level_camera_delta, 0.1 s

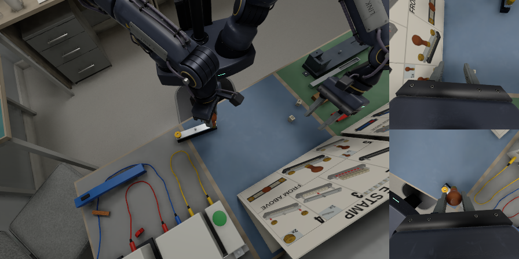R -11 552 268, 8 99 -7, -36 -4 -93, 34. L 311 573 255, -41 85 -34, -43 15 89, 48. Camera 705, -11 92 38, 99 12 0

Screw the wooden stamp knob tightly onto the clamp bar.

R462492507501467507490 L499500500
